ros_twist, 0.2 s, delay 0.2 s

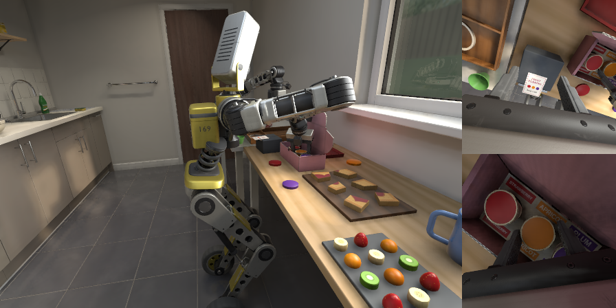R 373 -9 50, 26 31 -91, 77 -64 0, 59. L 330 229 202, 0 1 -100, 17 -99 -1, 66. Base. Camera -84 -967 405, 12 94 -33, 99 -14 -5

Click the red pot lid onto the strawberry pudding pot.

right_twist: {linear: {x: -0.021, y: -0.067, z: 0.168}, angular: {x: 0.02, y: 0.06, z: -0.19}}
right_gripper: {position: 0.066}
left_twist: {linear: {x: -0.065, y: -0.174, z: -0.084}, angular: {x: 0.12, y: -0.12, z: 0.63}}
left_gripper: {position: 0.072}
cmd_vel: {linear: {x: 0.000, y: 0.000}, angular: {z: 0.00}}
